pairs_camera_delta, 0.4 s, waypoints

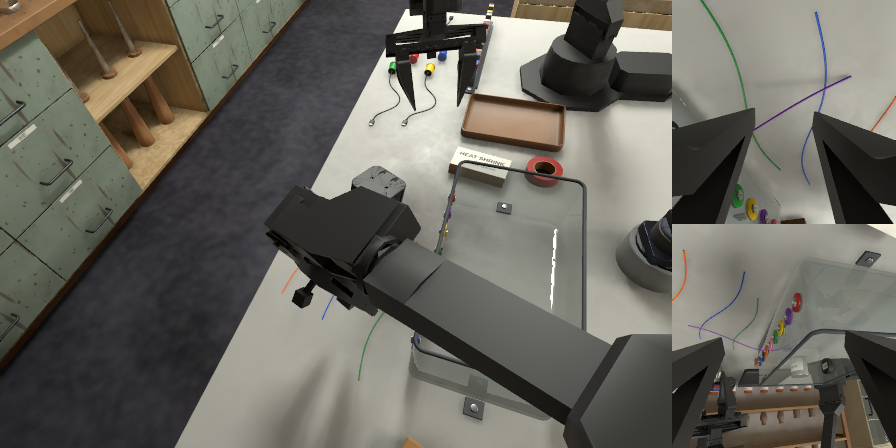R 161 -197 647, 8 98 16, 99 -7 -10, 66. L 15 77 532, 24 40 89, -71 -55 44, 31. Camera 561, -8 -61 -79

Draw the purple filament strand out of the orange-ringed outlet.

R: position x=+0 y=+0 z=+0 rotation rx=+0.0 ry=+0.1 rz=-0.1 | L: position x=-10 y=-8 z=+34 rotation rx=-0.2 ry=+11.1 rz=+34.5
